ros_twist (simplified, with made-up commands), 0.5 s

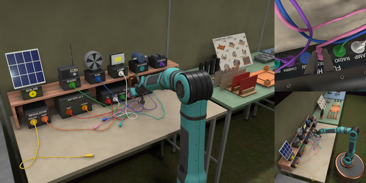R 786 63 51, 71 18 -68, -25 97 0, 14. Base. Camera -638 446 819, 86 -25 -45, -28 -96 -1

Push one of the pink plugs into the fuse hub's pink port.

twist: {linear: {x: 0.021, y: 0.005, z: 0.000}, angular: {x: 0.00, y: 0.00, z: -0.02}}
gripper: {position: 0.000}
cmd_vel: {linear: {x: 0.000, y: 0.000}, angular: {z: 0.000}}
